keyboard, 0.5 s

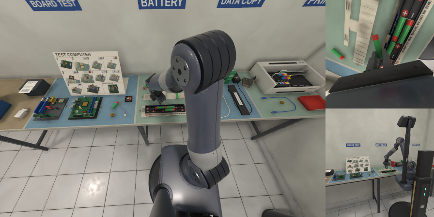R -25 603 442, 7 97 24, 61 15 -78, 17. Base. Head 5 58. Camera 1480, 0 85 53, 100 0 0

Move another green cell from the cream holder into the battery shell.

> a8 f8 s28 k1 e21 x5
